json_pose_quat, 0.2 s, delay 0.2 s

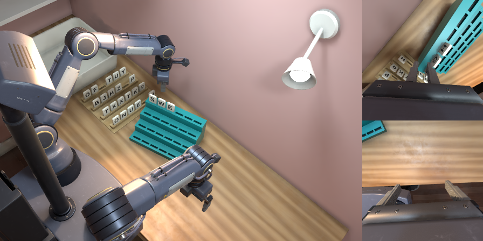R 261 -321 281, 0 0 -100, 0 -100 0, 110. L 588 108 210, 0 0 -100, -77 -64 0, 21. Base. Camera -168 -573 1342, 48 36 -80, 66 -75 6
{"right": {"position": [0.261, -0.321, 0.281], "rotation": [0.000, -1.000, 0.000, 0.001], "gripper": 0.110}, "left": {"position": [0.588, 0.108, 0.210], "rotation": [0.001, 0.905, -0.425, 0.002], "gripper": 0.021}, "base": [0.000, 0.000, 0.000]}

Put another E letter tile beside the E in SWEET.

{"left": {"position": [0.614, 0.183, 0.149], "rotation": [0.001, 0.996, -0.093, 0.002]}}
